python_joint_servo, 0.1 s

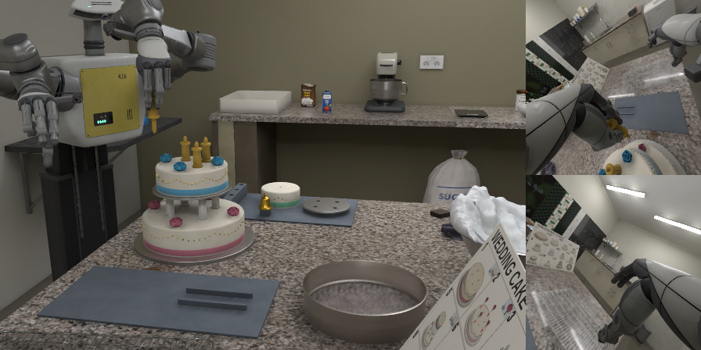R joints 76 97 -69 102 -142 55 -105, 687 -562 322, 49 -29 -82, 71 -41 57, 89, tips 10 -2 134, 26 103 135, 7 104 135, -11 44 71. L joints 106 3 -58 63 65 -82 53, 655 -282 375, 0 0 -100, -88 48 0, 10, tips 16 -34 134, 26 -58 136, 7 -62 135, -11 -47 60. Torso joints 732. Base. Camera 1644 -1113 547, -61 75 -26, 78 63 -1
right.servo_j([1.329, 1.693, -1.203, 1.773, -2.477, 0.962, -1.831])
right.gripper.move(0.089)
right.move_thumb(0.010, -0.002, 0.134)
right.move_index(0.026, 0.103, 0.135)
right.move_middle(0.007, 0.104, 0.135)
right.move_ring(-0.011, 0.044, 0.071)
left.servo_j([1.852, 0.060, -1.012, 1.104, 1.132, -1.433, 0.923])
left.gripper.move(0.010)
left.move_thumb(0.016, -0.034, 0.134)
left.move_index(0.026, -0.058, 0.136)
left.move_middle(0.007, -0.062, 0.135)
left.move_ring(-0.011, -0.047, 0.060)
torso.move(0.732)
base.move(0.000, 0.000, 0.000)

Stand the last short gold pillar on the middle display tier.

right.servo_j([1.328, 1.693, -1.204, 1.770, -2.476, 0.959, -1.832])
right.move_thumb(0.010, -0.001, 0.134)
left.servo_j([1.853, 0.056, -1.013, 1.098, 1.133, -1.431, 0.920])
left.gripper.move(0.000)
left.move_thumb(0.012, -0.045, 0.130)
left.move_index(0.025, -0.052, 0.134)
left.move_middle(0.006, -0.057, 0.133)
left.move_ring(-0.011, -0.046, 0.061)
base.move(0.007, 0.047, -0.043)
